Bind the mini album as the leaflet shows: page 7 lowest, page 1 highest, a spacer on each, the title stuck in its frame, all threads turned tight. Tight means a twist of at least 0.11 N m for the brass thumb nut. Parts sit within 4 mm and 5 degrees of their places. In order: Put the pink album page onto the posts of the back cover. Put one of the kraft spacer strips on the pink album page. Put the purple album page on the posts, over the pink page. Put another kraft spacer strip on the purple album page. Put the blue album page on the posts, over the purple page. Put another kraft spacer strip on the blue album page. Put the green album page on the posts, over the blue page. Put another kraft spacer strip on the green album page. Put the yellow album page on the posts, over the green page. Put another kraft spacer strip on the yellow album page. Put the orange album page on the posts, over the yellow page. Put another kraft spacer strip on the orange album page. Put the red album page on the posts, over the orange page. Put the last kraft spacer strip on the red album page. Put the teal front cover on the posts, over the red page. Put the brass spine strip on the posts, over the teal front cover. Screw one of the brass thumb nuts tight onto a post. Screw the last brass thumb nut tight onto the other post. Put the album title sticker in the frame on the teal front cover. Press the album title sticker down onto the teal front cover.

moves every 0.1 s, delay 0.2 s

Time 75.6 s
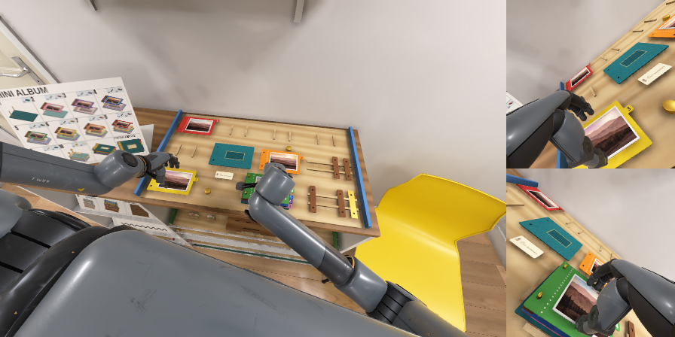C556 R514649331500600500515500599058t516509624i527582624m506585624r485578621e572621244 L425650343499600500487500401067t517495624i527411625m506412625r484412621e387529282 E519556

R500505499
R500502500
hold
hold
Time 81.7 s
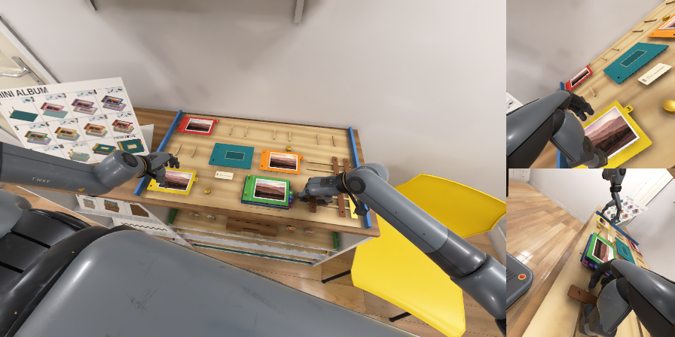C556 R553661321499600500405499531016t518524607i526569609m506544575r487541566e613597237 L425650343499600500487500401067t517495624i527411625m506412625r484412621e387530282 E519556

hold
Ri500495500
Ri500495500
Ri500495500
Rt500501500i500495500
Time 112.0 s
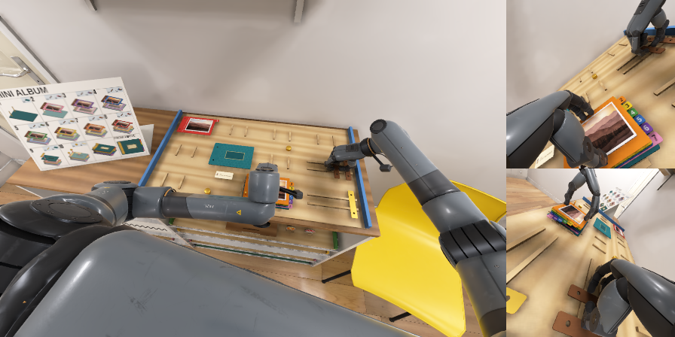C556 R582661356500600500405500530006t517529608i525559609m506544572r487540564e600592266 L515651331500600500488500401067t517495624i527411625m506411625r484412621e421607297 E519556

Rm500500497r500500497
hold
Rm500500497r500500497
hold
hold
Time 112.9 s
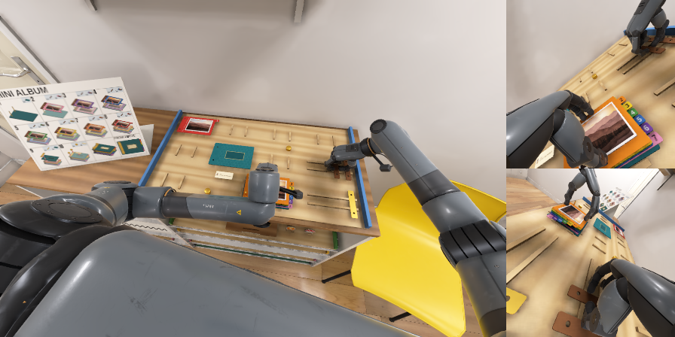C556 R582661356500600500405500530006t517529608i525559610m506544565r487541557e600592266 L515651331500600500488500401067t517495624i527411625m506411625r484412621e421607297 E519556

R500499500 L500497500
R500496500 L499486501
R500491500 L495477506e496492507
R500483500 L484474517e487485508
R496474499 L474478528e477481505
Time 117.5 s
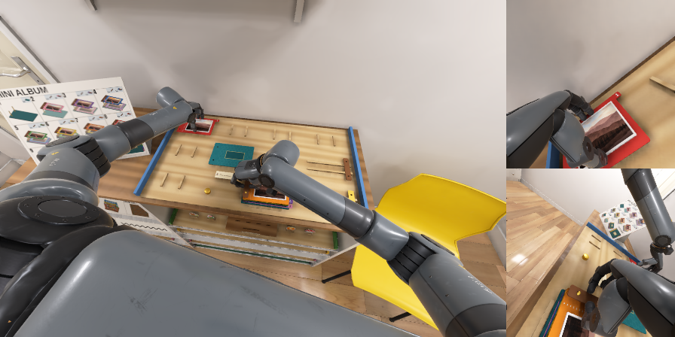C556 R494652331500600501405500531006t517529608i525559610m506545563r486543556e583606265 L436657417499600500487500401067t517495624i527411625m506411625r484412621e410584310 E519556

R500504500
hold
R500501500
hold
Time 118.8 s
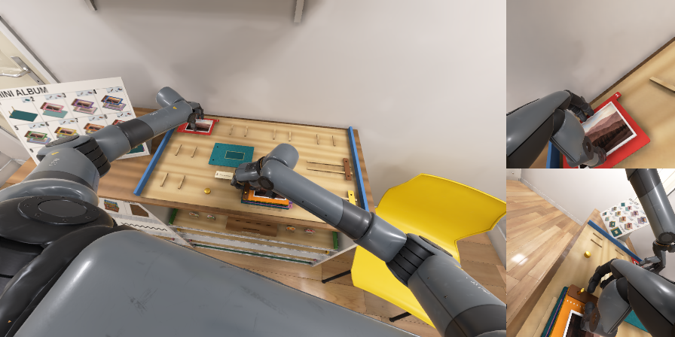C556 R495655331500600501405500531009t517527608i525560610m506545563r486543556e583607264 L436657417499600500487500401061t517491624i527412625m506413625r484418621e410584310 E519556

Rm500500506r500498507 Lt501489499i499508500m500506499
Rt500501500m500500506r500499506 Lt501487499i499507500
Rm500500505r500500505
Rt500501500m500499505
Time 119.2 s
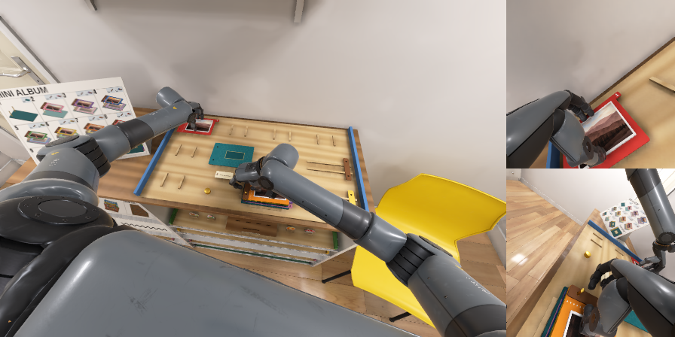C556 R495655331500600501405500531015t517524608i526567610m506545569r487540561e583607264 L436657417499600500487500401058t517489624i527416625m506414625r484419621e410584310 E519556

Ri500500499
hold
hold
R500489500t500494500i501505500 L500498500
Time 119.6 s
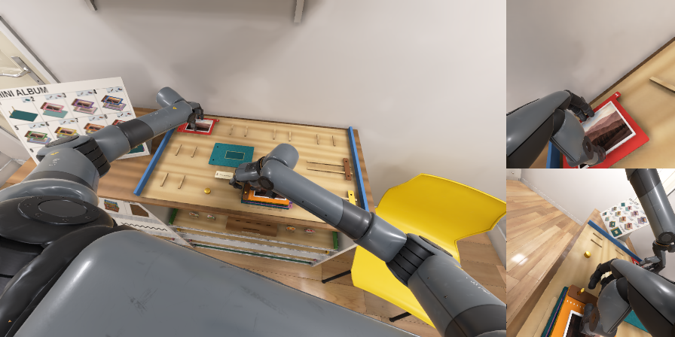C556 R495655331500600501405500531014t517525608i526568609m506544575r487540566e583607264 L436657417499600500487500401058t517489624i527416625m506413624r484419621e409584310 E519556

R502477501t500489501i501511501 L500493500
R511467504t500487508i501516509 L500484500
R522464506499499500500t500484513i501517515 L502475498
R535474509499497500500t500488513i501512513 L508465491
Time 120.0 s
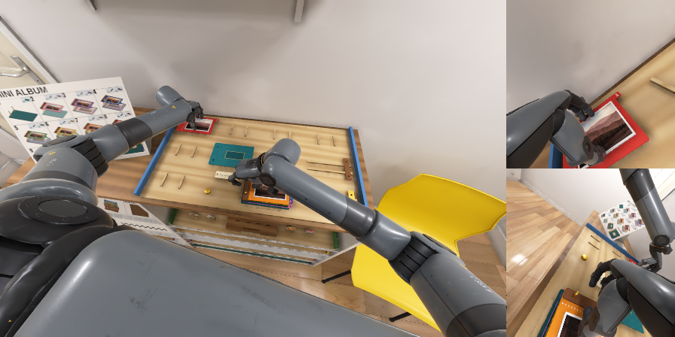C556 R496648331500600501405500531025t517518608i527575610m506544575r487541566e584606265 L436655417499600500487500401058t517489624i527416625m506413624r484419621e409583309 E519556

R545488512500497500500 L516462482
R550496513500497500500 L526474472
R550499513 L533489464
R550500514499498500500t500499500 L536498460e488498487
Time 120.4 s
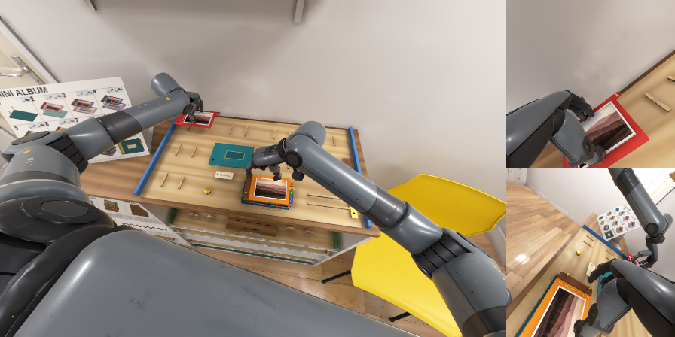C556 R512639336500600501404500528046t517504622i528590624m506544575r487541566e592600265 L441641412499600500487500401058t517489624i527416625m506413624r484419621e403578306 E519556

R549500514499497500500t500499500 L536500460
R550500514500497500500 L537501460
R550500514500498500500 L537501460
R550500514500498500500 L537500459
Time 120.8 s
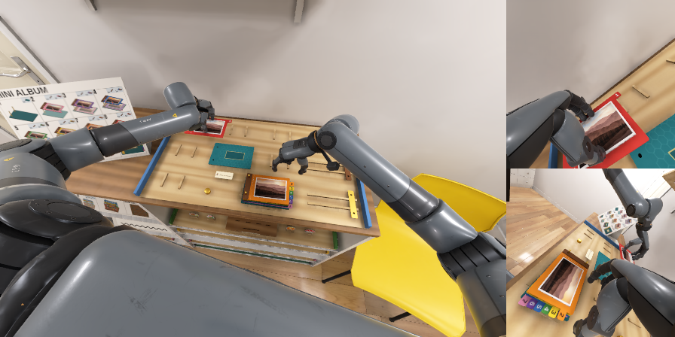C556 R533639342500600500403500524047t517503623i527590624m506544575r487541566e601596262 L456640395499600500487500401058t516489624i527416625m506413624r484419621e397577301 E519556

R549500513500497500500 L536500460
R550499513499497500500 L536501461e504510498
R549499514499497500500 L536501461
R549500514 L536500460
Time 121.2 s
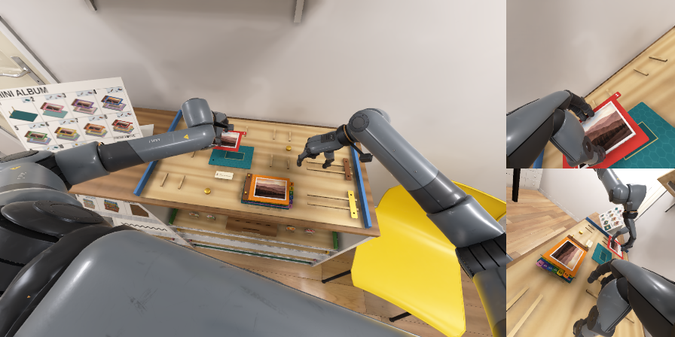C556 R555640348499600501402499520047t517503623i527590624m506544575r487541566e605591261 L472640378499600500487500401058t517489624i527416625m506413624r484419621e397581298 E519556

R549501514500498499500 L536500460
R547508513500497499500 L536500461
R541516511500497500500 L536500461e518520504
R526522507 L536501461e520519505
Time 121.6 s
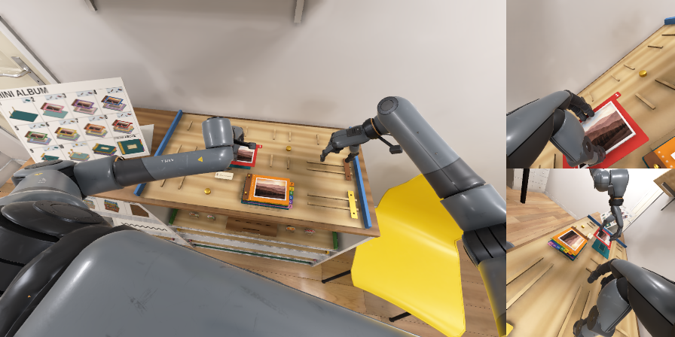C556 R577640354500600500401500516047t517503623i527590624m506544575r487541566e606587265 L488640360499600500487500401058t517489624i527416625m506413624r484419621e401588298 E519556

R512523503500499499500 L536500461
R503517500 L536500461
R500510500 L534501462
R500505500 L528504469
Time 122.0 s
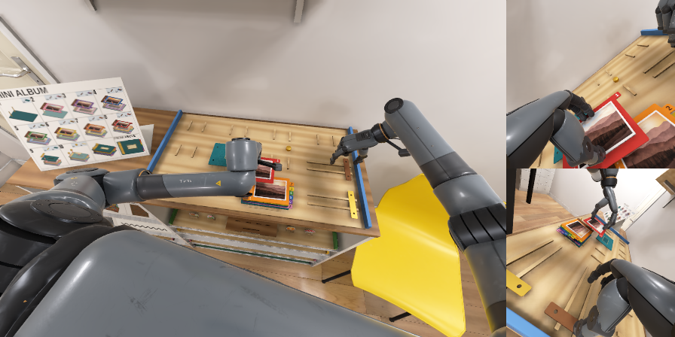C556 R586649356499600499401499514047t517503623i527590624m506544575r487541566e601585271 L504640343499600500487500401058t517489624i527416625m506413624r484419621e410597299 E519556

L519508478
L510509489e508505500
R499500500 L503508496e501501501
hold
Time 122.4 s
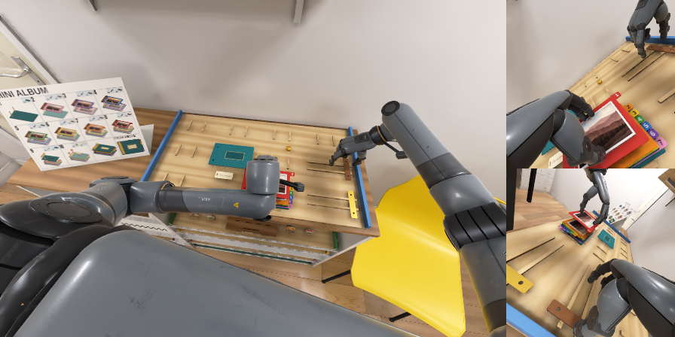C556 R586651357500600500401500514047t517503623i527590624m506544575r487541566e600585272 L514642331499600500487500401058t517489624i527416625m506413624r484419621e421605299 E519556

L500502500499500499500
hold
L500500500500500500500
hold
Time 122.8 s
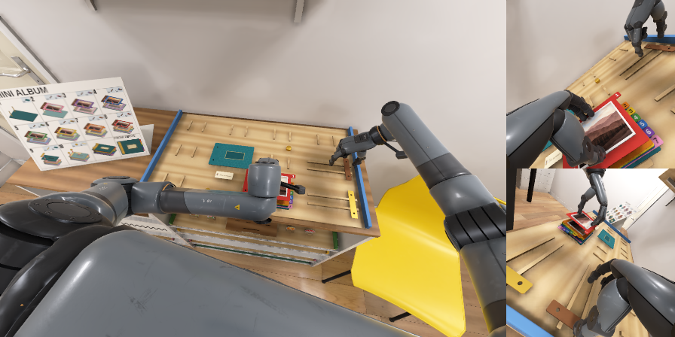C556 R586651357500600500401500514047t517503623i527590624m506544575r487541566e600586272 L515644331500600500487499401058t517489624i527416625m506413624r484419621e421606299 E519556

hold
R500509500 L500502499500500499500
R500518500 L500505499
R500516500 L499507500501500499500
R500509500 L499506500
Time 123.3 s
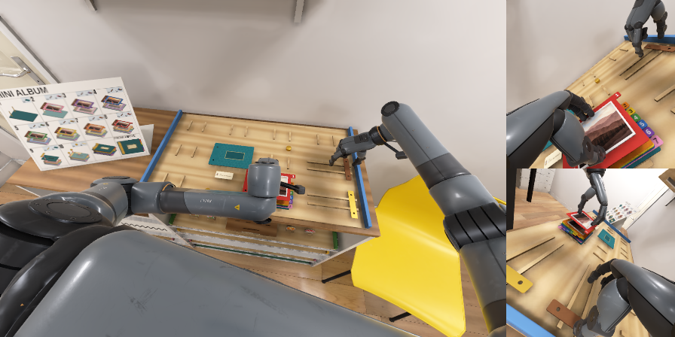C556 R586653357500600500401500514047t517503623i527590624m506544575r487541566e599586272 L515644331500600500487500401058t517489624i527416625m506413624r484419621e421606299 E519556

R498504500 L500506500
R496501500 L500506499
R493499501 L500506499
R490500502 L500505500
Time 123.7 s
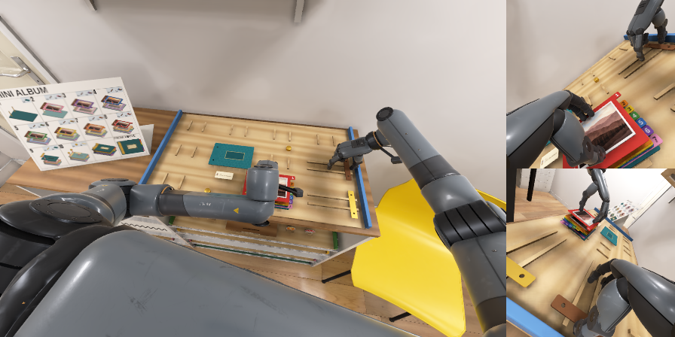C556 R586658357500600500401500514047t517503623i527590624m506544575r487541566e597587273 L515647331501600501487501401058t517489624i527416625m506413624r484419621e420606298 E519556

R488500502 L500504500
R488500501 L500503500
R491500501 L500502500
R494500500
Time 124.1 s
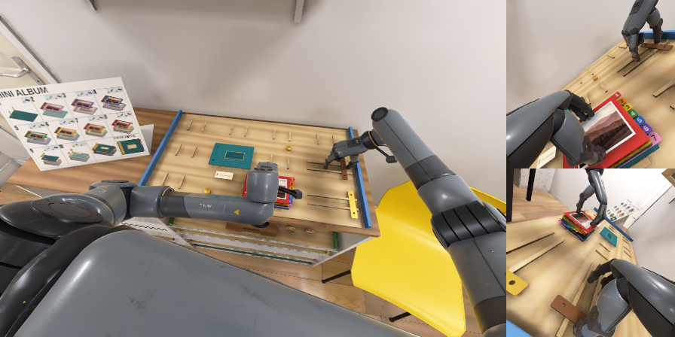C556 R582657357500600500401500514047t517503623i527590624m506544575r487541566e596588273 L515649331501600501487501401058t517489624i527416625m506413624r484419621e420606297 E519556

R497500500
hold
hold
hold
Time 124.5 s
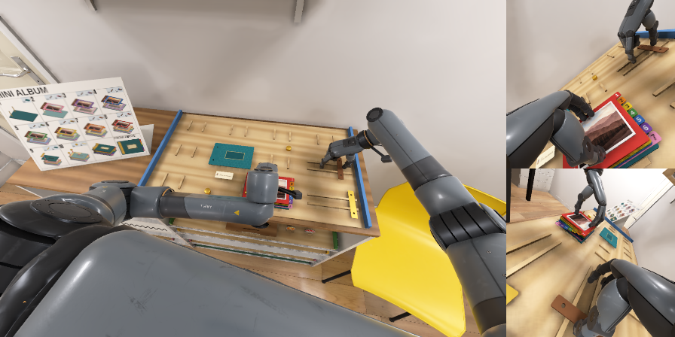C556 R579657358500600500401500514047t517503623i527590624m506544575r487541566e596588273 L515650331501600501487501401058t517489624i527416625m506413624r484419621e420607297 E519556

R503496499500503500500t500501499i500498498
R506493497500506500500t500505494i500493490 L500499500t501492500i500503500m500504500r500498500
R510494495501507500500t500512485i499488485 L500495500t500499500i500499500m500502500r500495500
R511496495501507500500t500511486i499489487 L500489499t500505500i500496500m500499500r499493500
R512498495500507501500t500510490i499490493 L500481499t500507500r499494500
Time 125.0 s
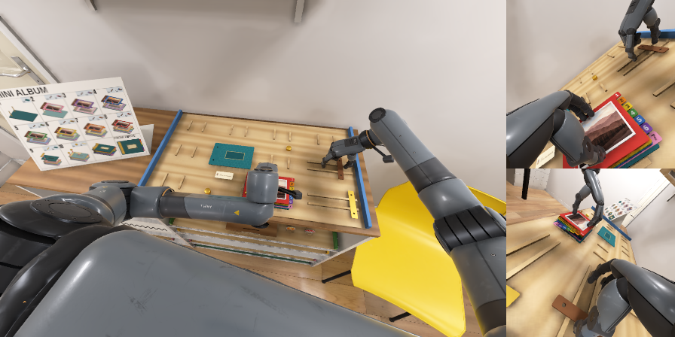C556 R581656357500600500402500518043t517505622i527586622m506544575r487541566e598589271 L515650331501600501487501401058t517488624i527416625m506413624r484419621e420607297 E519556

R511498495500507501500t500509496i499492498 L500477500t500507500
R507500496500505500500t500503499i500497499e508499492 L500485500t500504500e501496506
R504500498i500499500 L500495500t500501500
Rt500502500i500498500
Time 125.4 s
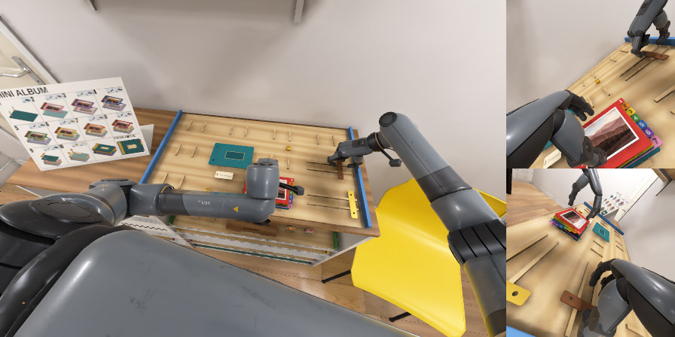C556 R585655355499600500404499528023t517519608i526572609m506544575r487541566e603590265 L515642331501600501487501401065t516494624i527412625m506412624r484412621e421606298 E519556

hold
Rt501500500i500499500
Rt501503499i500497499m500500499r500500499
Rt500501500i500500501m500501500r500500501
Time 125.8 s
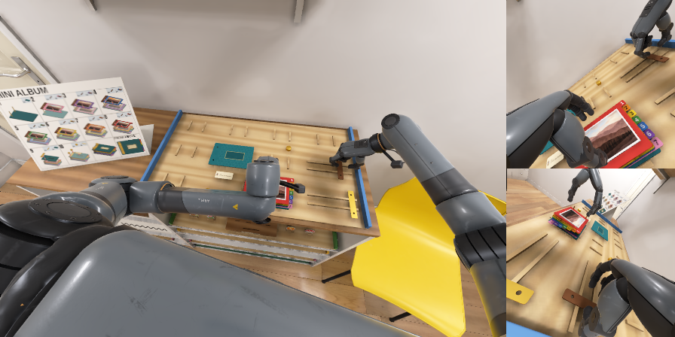C556 R586655355500600500405500530018t517522607i526570609m506544575r487541566e604590264 L515641331501600501487501401067t516495624i527412625m506412624r484412621e421605299 E519556

Ri500498500m500500499r500499500
Ri500501501m500500501r500500501
hold
Ri500501500 Li500499500
Lt500505500i501493499m500497500r500499500
Lt500519497i502480494m500485497r499492499
Lt500531492i503469488m500472492r498477494
Lt501533486i503469485m500464485r497466487
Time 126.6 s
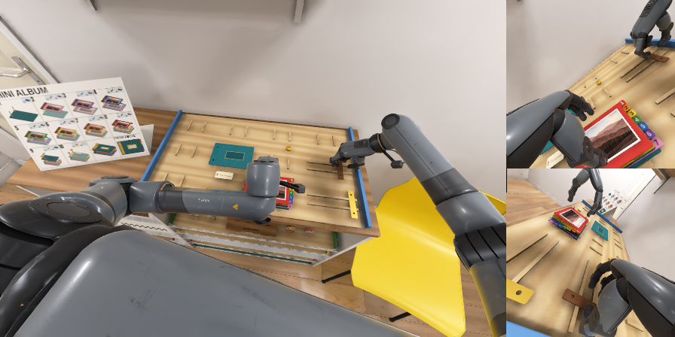C556 R586655355500600500405500530017t517523607i526569609m506544575r487540567e604590264 L515641331501600501487501401068t516496624i527410625m506411624r484412621e421605299 E519556

Lt501524486m500474488r497467484
Lt500514489i501487491r498479488
Lt500506494m500493495r499490493
hold
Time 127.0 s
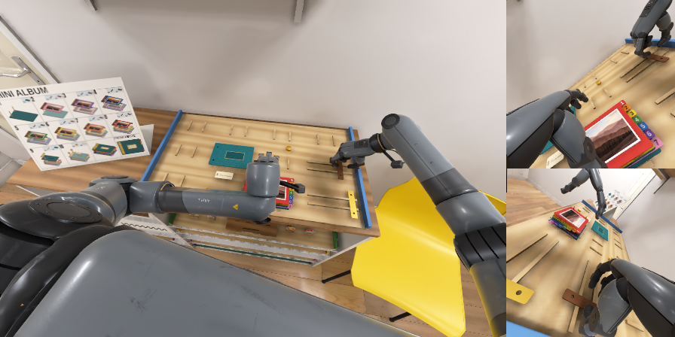C556 R586655355500600500405500530017t517523607i526569609m506544575r487540567e604590264 L515641331501600501487501401096t517531612i531376611m506376612r481379611e421605299 E519556

R500501500500501500500
R499505500
R498510500500502500500
R499513500
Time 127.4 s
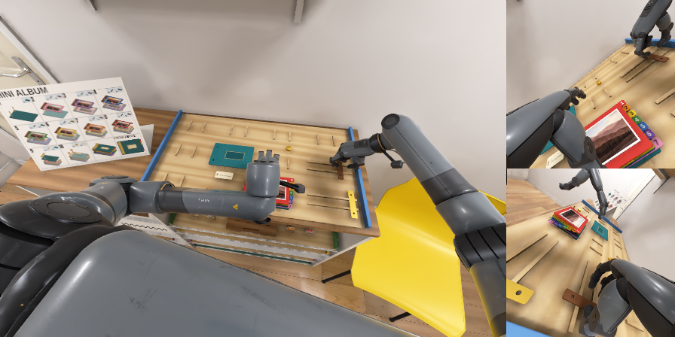C556 R586655355500600500405500531017t517523607i526569609m506544575r487540567e604590264 L515641331501600501487501401096t517537607i532370606m506369608r480369604e421605299 E519556

R499512500500501500500
R499509500
R500505500
hold
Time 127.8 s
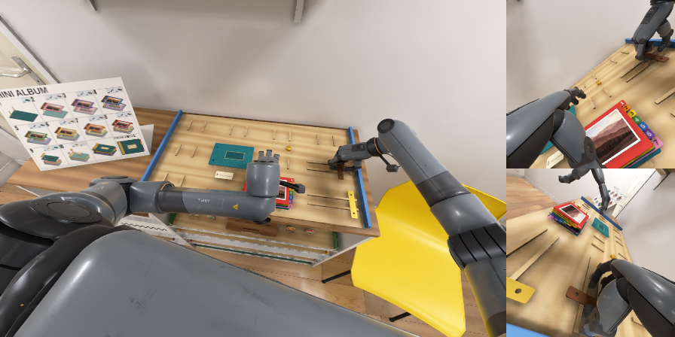C556 R586660355500600500405500533017t517523607i526569609m506544575r487540567e602591265 L515641331501600501487501401096t517537607i532370606m506369607r480369604e421605299 E519556

hold
R500500500
hold
Rt500503500i500497500
Rt500505500i500495500
hold
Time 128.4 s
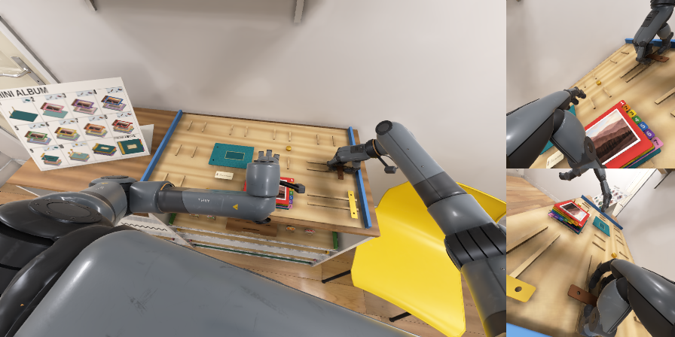C556 R586661355500600500405500533017t517523607i526569609m506544575r487540567e602592265 L515641331501600501487501401096t517537607i532370606m506369607r480369604e421605299 E519556

Ri500495500
Rt500502500i500495500
Ri500495500
Rt500502500i500495500
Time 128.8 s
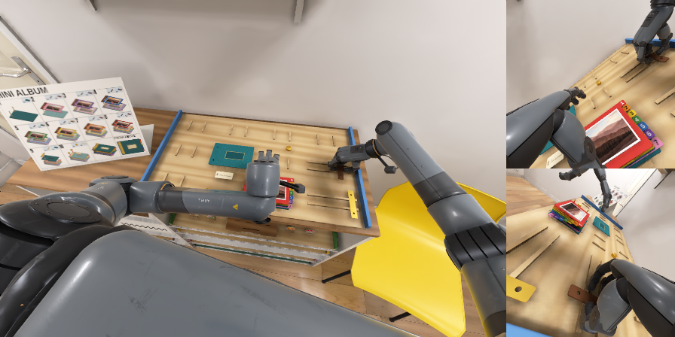C556 R586661355500600500405500533009t518528607i525563609m506544575r487540567e602592265 L515641331501600501487501401096t517537607i532370606m506369607r480369604e421605299 E519556

Rt500503500i500495500
Rt500499500i500499500
Rt500503499i500497498m500500498r500500499
Rt501506497i500495496m500500497r500500497
Rt501508497i500494496
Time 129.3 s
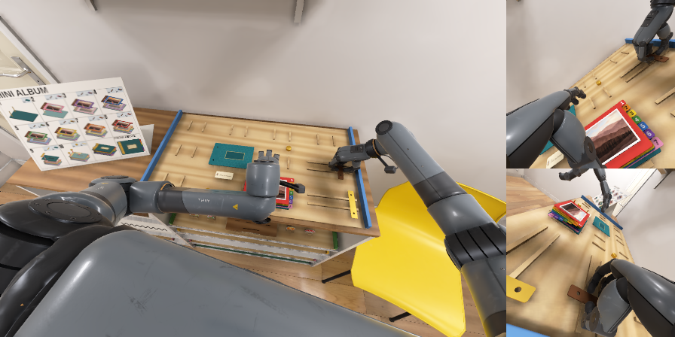C556 R586661355500600500405500533006t517529608i525559610m506544575r487540567e602592265 L515641331501600501487501401096t517537607i532370606m506369607r480369604e421605299 E519556

Rm500500497r500500497
Rt501509497i499492496m500500497r500500497
Rm500500497r500500497
Rm500500497r500500497
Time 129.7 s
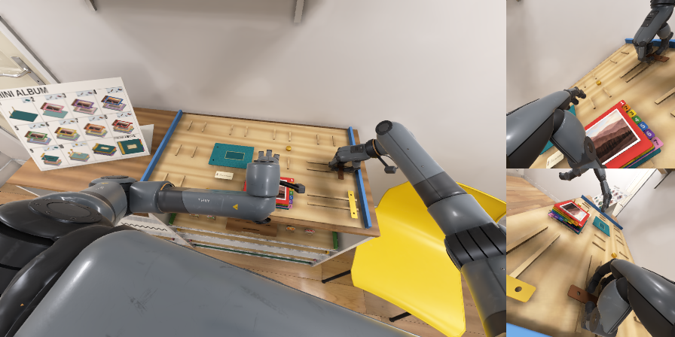C556 R586661355500600500405500533006t517529608i525559609m506544572r487540564e602592265 L515641331501600501487501401096t517537607i532370606m506369607r480369604e421605299 E519556

hold
Rt501509496m500500497r500500497
L499499500t500499501i500502502m500501502r500501502
R500497500m500500497r500501497 L495497505t500494505i499507506m500507506r501507507
R500493500 L488495511t500490509i499512510m500512510r501512510
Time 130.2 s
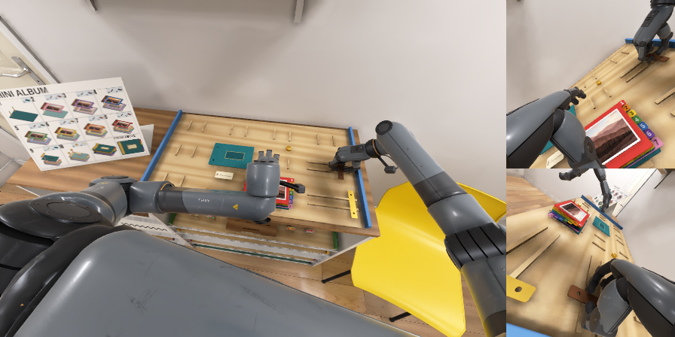C556 R586661355500600500405500533006t517529608i525559609m506544568r487541560e602592265 L515641331501600501487501401096t517537607i532370606m506369607r480369604e421605299 E519556

R500486500 L478494520t500489508i499511509m500513509r501513510
R498478500m500501498r500501499 L469496528t500489506i499510507m500510507r501506504
R489469498 L464497532t500497502i499505504r501505504
R477463494 L463497533i500504502m500503502r500503502e468474496
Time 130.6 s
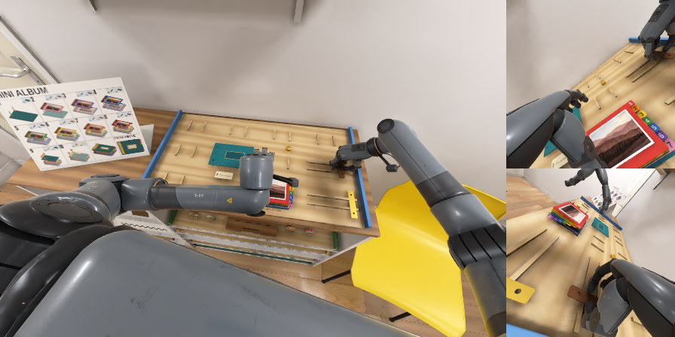C556 R586658355500600500405500533006t517529608i525559609m506544565r487541557e603591264 L509639336501600501487501401096t517528614i531380615m506379616r481380613e416602299 E519556

R464472490 L464498532501500499500i500502501r500503502
R454488488 L464498532r500502501
R449498487e499507493 L464498532t500499499
R448500487500500500500 L464498533t500498500
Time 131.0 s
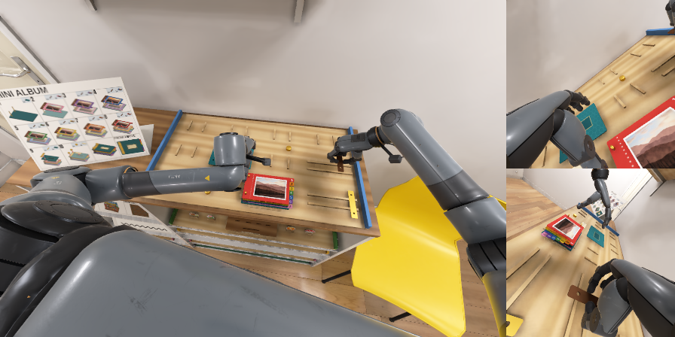C556 R577645352500600500405500533006t517529608i525559609m506545564r486542556e607590260 L494638350502600501486501401096t517524617i530386619m506385620r481385616e403592297 E519556

R448500487 L464498533t500496501
R447501486500499500500 L464498532t500499501i500501501m500501501
R447501486 L470498527501500500500t500499500i500499500m500500501
R448500486 L478498520t500499500i500499500e493486499
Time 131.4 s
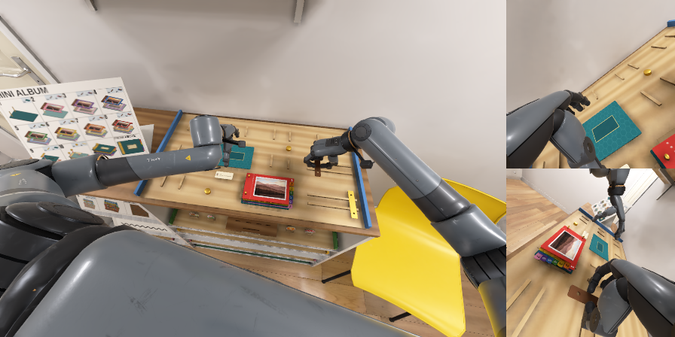C556 R554644346501600500406501533006t517529608i525559609m506545564r486542556e606593257 L478638364502600501486501401096t517522617i530387619m506385620r481386617e395582294 E519556

R448500487500500500500 L487499511t500499500i500499500
R448500487 L496499504
R448500486 Li500501500m500500499
R448500486
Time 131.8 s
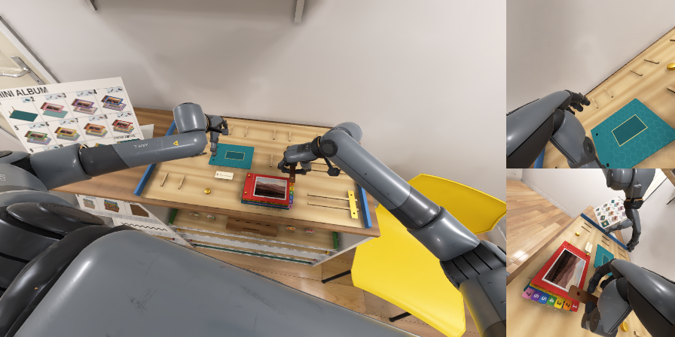C556 R532644340501600500405501532006t517529608i525559609m506545564r486542556e601598259 L468637373502600501486502401096t517521617i530386619m506385621r481386617e392576293 E519556

R448500487
R449501487501500499500 L500500500
R458504489
R470507492500499500500
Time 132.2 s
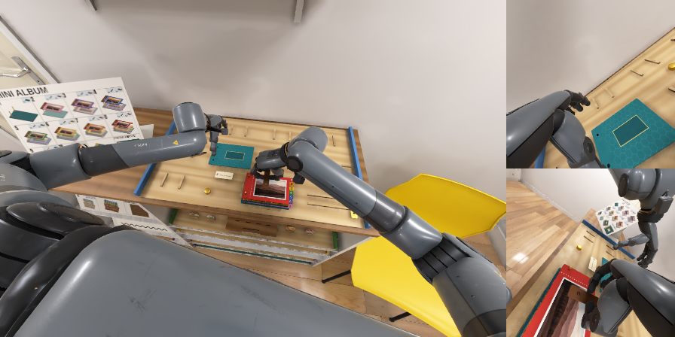C556 R509644335501600500405501532006t517529608i525559609m506545564r486542556e591602264 L468637373502600502486502401096t517520617i530387619m506386620r481386617e392576294 E519556

R484508495
R494508498
R499506499
hold
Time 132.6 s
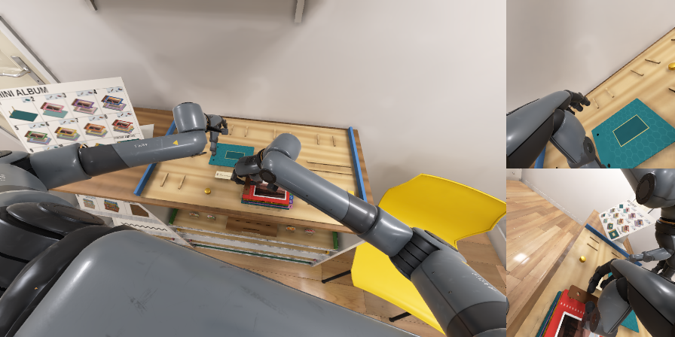C556 R495647331502600500405502531006t517529608i525559609m506545564r486542556e584605266 L468637373502600502486502401096t517520617i530387619m506385620r481386617e392576293 E519556

hold
hold
hold
R500503501500501500500
R500505501
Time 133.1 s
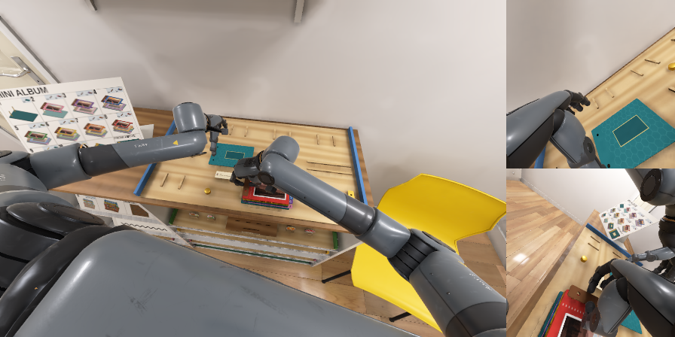C556 R495648331502600500405502531006t517529608i525559609m506545564r486542556e583605266 L468637373502600502486502401096t517520617i530387619m506385620r481386617e392576293 E519556

R500506500
R500506500
R500506500
R500506500
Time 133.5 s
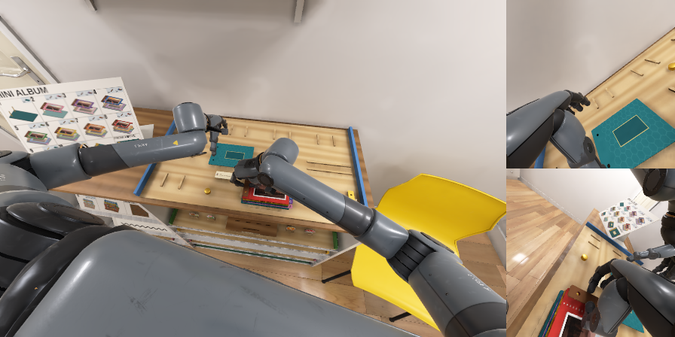C556 R494650331502600500405502532006t517529608i525559609m506545564r486542556e583606266 L468637373502600502486502401096t517520617i530387619m506385620r481386617e392576293 E519556

R501505500
R500503500
R500503500
R500503499t502509496r500501500
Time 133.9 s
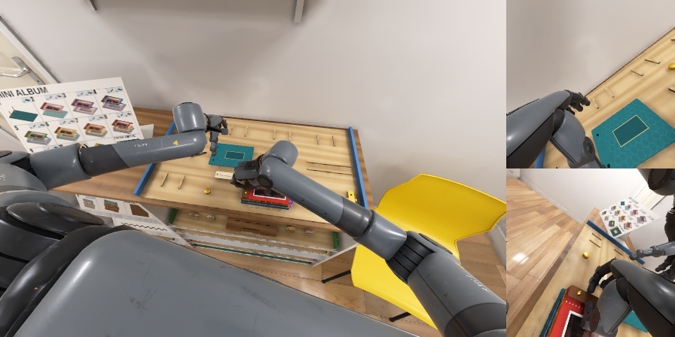C556 R495653331502600500405502532006t517529608i525559609m506545564r486542556e583606265 L468637373502600502486502401096t517520617i530387619m506385620r481386617e392576293 E519556

hold
hold
R500500500
hold
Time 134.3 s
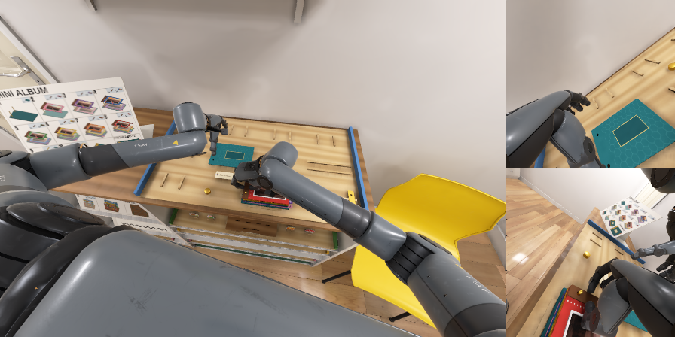C556 R495654331502600500405502532006t517529608i525559609m506545564r486543556e582607265 L468637373502600502486502401096t517520617i530387619m506385620r481386617e392576293 E519556

Rt502507497i500494497
Rt501502499i500498499
Rt500499500i500501500
Rt500498500i500502500
